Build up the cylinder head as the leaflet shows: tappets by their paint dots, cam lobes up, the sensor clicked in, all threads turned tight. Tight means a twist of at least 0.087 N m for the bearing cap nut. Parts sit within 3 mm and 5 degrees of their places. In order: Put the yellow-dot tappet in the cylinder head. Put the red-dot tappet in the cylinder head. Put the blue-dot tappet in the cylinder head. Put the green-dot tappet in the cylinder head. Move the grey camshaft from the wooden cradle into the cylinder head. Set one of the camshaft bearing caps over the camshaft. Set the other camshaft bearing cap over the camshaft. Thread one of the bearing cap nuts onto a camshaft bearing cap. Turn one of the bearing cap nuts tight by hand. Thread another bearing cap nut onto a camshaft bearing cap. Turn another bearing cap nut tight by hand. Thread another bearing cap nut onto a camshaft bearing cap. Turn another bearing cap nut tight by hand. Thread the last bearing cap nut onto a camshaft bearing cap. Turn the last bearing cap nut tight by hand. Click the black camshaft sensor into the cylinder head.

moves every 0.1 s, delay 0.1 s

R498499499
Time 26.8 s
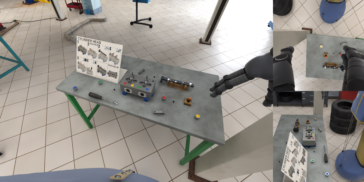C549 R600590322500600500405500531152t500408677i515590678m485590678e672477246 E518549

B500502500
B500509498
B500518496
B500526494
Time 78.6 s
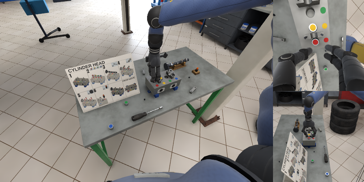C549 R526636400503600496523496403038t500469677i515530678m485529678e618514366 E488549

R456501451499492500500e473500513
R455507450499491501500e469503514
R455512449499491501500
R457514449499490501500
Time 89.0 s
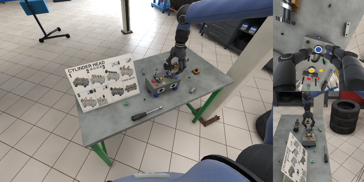C549 R568640424503600495562494422038t500469677i515530678m485530678e637517355 E488549

R459479475500495500500e486489506
R450488471500494500500e482492510
R446493468499492500500e477493513
R445498466499491501500e476495514
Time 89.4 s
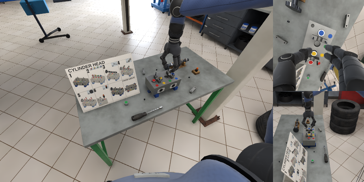C549 R553630415503600496567495426038t500469677i515530678m485530678e632510357 E488549

R444502465500490501500
R446508466500490501500
R446513467500490501500e465505520
R448519469500490501500e462508521
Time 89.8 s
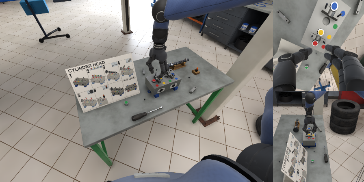C549 R530632401504600497577495436038t500469677i515530678m485530678e620509363 E488549

R449523468500489501500e460510521
R452527470500490501500
R453531470500490501500
R453533471500491501500
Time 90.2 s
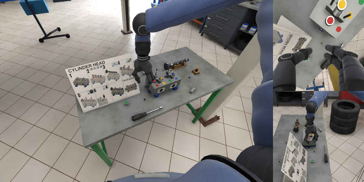C549 R508642388504600498586495449038t500469677i515530678m485530678e601511372 E488549

R454533472500492501500e454523518
R458532474500494501500e456521515
R465528478500496501500
R478522485500497501500
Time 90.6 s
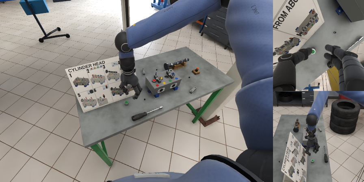C549 R489656376504600498591495459038t500469677i515530678m485530678e581520380 E488549

R489516492
R496508496
hold
hold
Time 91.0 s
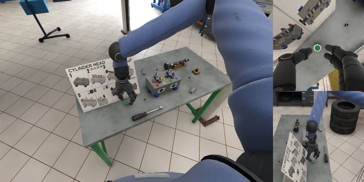C549 R483664372504600498592496462038t500469677i515530678m485530678e574526382 E488549

hold
hold
hold
R498503499
R497507499t500504500i500496500m500495500
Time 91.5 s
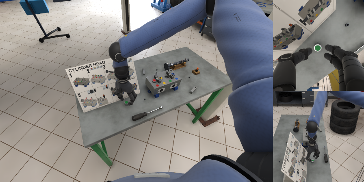C549 R483664372503600498592496462038t500469677i515530678m485530678e574526383 E488549

R498510499t500505500i500495500m500494500
R499511499t500505500m500494500
R499510498t500505500i500495500m500494500
R499507499t500505500i500495500m500494500
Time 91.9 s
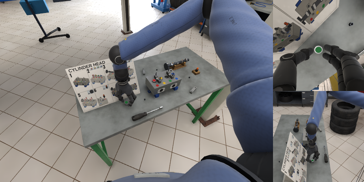C549 R482669372504600498592496462029t500474677i515525678m485524678e573529383 E488549

R499503499t500505500m500494500
Rt500501500i500495500m500494500
Rt500499500i500501500m500494500
Rt500503499i500498499m500498499
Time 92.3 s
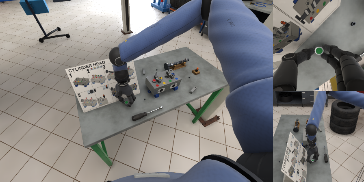C549 R482671372504600498592496462021t500476677i515522678m485518679e572531384 E488549

R499500499t500508497i500496498m500496498
Rt500511496i500493498m500495497
Rt500510497
hold
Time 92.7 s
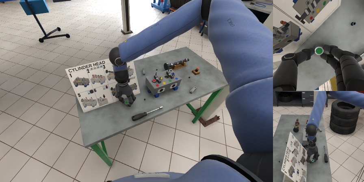C549 R482671372504600498592496462019t500478676i515522678m485517678e572531384 E488549

R500497499
R501491500
R503483501501501500500
R513472508501504500500e519481494
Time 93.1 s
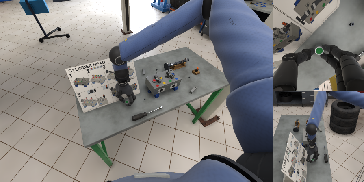C549 R483670373504600498592496462019t500478676i515522678m485517678e573530383 E488549

R526464515500507499500i500492498m500494498e533475490
R537460521499512500500t500509497i500491497e546476486
R541462524500515500500t500510496i500490497m500493497
R543462527500518500500t500511496m500492497
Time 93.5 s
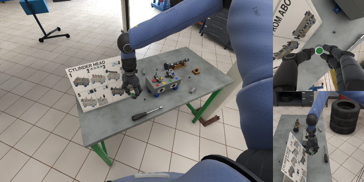C549 R495654380503600498586497450018t500478676i515522678m485517678e586521379 E488549

R543464526500519499500
R543465526500520499500e543486480
R543466526500521499500e541487479
R544468526500522499500e539491479
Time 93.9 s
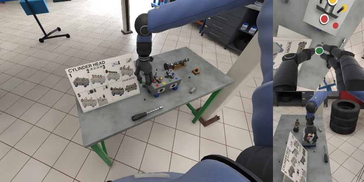C549 R511641390502600498571497430018t500479676i515522678m485516678e607514371 E488549

R545472527500521499500e537495480
R549478530500521499500e534498481
R550486529500519499500e531502483
R550500529500518499500e526510487
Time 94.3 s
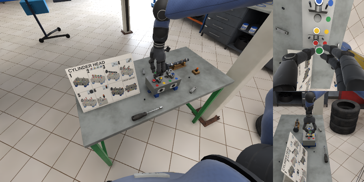C549 R534629405501600497542497409018t500479676i515522678m485516678e623510362 E488549

R546514527500515499500e522516491
R538524523500511499500e515519496
R527526516501507499500e510518499
R514523508e504515502
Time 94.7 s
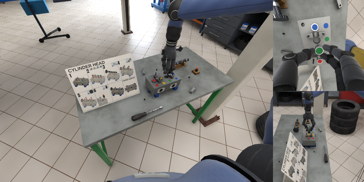C549 R552636416500600495523495403018t500479676i515522678m485516678e633515357 E488549

R504516501e500511503
R500508499
hold
hold
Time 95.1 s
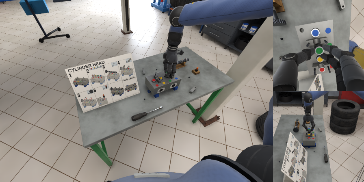C549 R555642417501600496522496402018t500479676i515522678m485516678e635519357 E488549

R499499499
hold
hold
hold
R498499499500500499500
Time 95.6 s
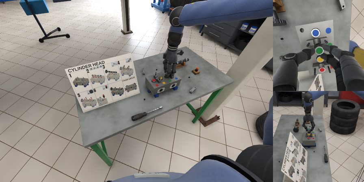C549 R555642417501600496522496402018t500479676i515522678m485516678e635519358 E488549

R497501500500500498500
R497502500500500498500i500489496m500494498
R498503500
R499504499500500499500
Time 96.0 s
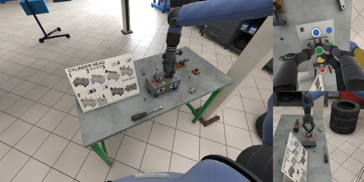C549 R554643418503600496522496402018t500479676i515522678m485516678e632519359 E488549

R499504498
R499503498
R499503499
R499503499
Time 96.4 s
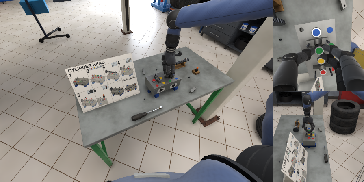C549 R554645418504600496522495402018t500479676i515522678m485516678e631520360 E488549

hold
hold
hold
Rt500507498i500494498m500496499
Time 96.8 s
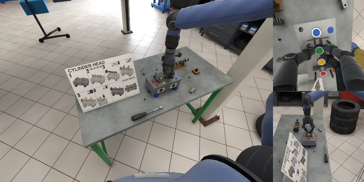C549 R554647418504600496522495402018t500479676i515522678m485516678e631521360 E488549

Rt500501500i500499500m500499500
Rt500499500i500501500m500501500
Rt500497500i500502500m500503500
Rt500496500i500503500m500504500
Rt500494500i500506500m500509500
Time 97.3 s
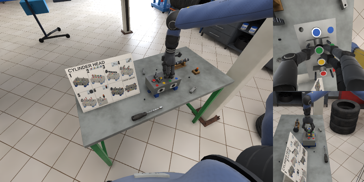C549 R554647418504600496522495402022t500477677i515524678m485518678e631521360 E488549

Rt500494500m500510500
Ri500503500
hold
hold
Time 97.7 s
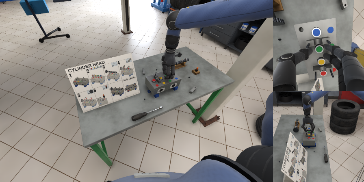C549 R554647418504600496522495402036t500470677i515529678m485528678e631521360 E488549

hold
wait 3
R500490499t500495500i500504500m500505500
R500479500
R503466506501500499500t500496500i500504500m500504500e499484496
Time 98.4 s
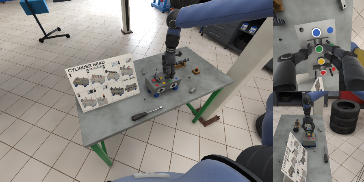C549 R554644418504600496522495402041t500467677i515531678m485531678e632521360 E488549

R509460515501498497500e496480497
R518467531501496495500e485482504
R526482545501494492500
R530499553502492489500
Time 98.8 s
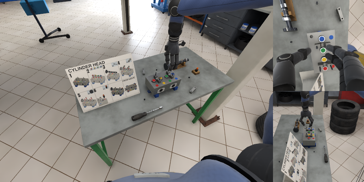C549 R560631428508600498525496403046t500465677i515533678m485533678e630513359 E488549

R531511554503490487500
R530519553503489486500
R530522551503490485500e454512526
R530525550502490485500e452518526
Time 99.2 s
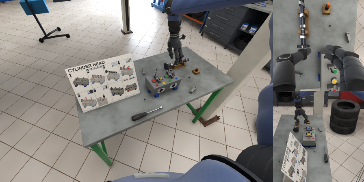C549 R574636451525597502538492408046t500465677i515533678m485533678e615513367 E488549

R529526550502490486500e453524524
R528527548502492488500
R525525542502494491500
R518521528502496494500
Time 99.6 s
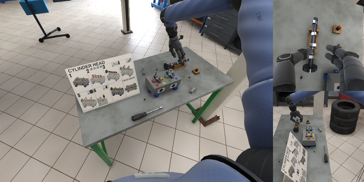C549 R587648473541591506547485413046t500465677i515533678m485533678e596522377 E488549

R510516514
R503508504
hold
R499499499
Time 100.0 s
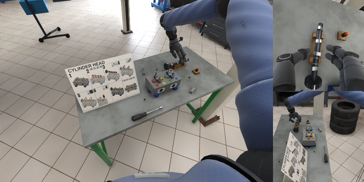C549 R591654479544590508548484414046t500465677i515533678m485533678e589529380 E488549

hold
hold
hold
hold
